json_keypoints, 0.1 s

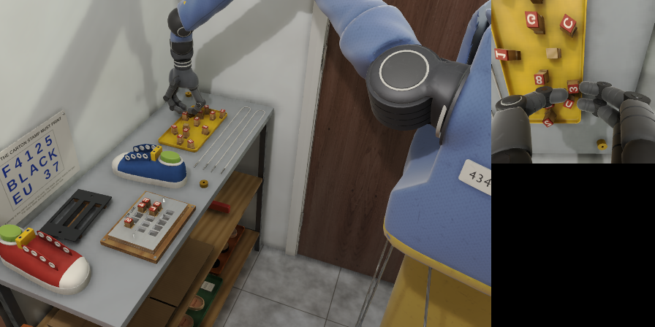R -124 -1041 856, 1 0 -100, 22 -98 0, 15, tips 0 -20 159, 15 19 161, -15 17 159. Base. Camera 856 -39 1670, -64 -47 -60, -61 80 2
{"arm": {"points": [-125.5, -1041.0, 975.9, -128.2, -1023.8, 855.8, -120.5, -1058.3, 855.9], "thumb": [0.0, -19.7, 158.6], "index": [15.2, 18.8, 160.6], "middle": [-15.2, 17.4, 159.4]}, "base": [0.0, 0.0, 0.000]}

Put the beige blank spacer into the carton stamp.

{"arm": {"points": [-119.4, -1034.0, 988.2, -121.9, -1016.5, 868.2, -114.4, -1051.4, 868.3], "thumb": [0.0, -20.0, 158.6], "index": [15.2, 17.7, 160.5], "middle": [-15.2, 17.5, 160.2]}}
